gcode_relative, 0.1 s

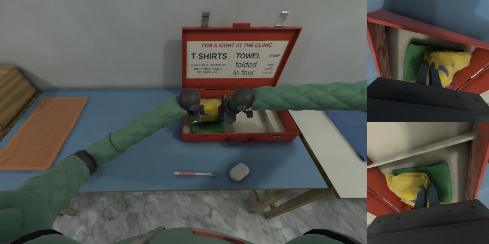R 668 -183 76, 33 23 -92, -94 8 -32, 7. L 667 -72 75, 34 -22 -92, 94 8 32, 7. Base. Head 0 50. Camera 140 -3 683, 64 0 -77, 0 -100 0

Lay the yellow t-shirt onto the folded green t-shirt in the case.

T1 G91 G1 X-3.7 Y-0.3 Z-3.7 A0.0 B0.0 C0.0 S4.5
T2 G91 G1 X-4.6 Y0.1 Z-3.8 A0.0 B0.0 C0.0 S4.3
M100 (base) 0.2 0.2 0.0
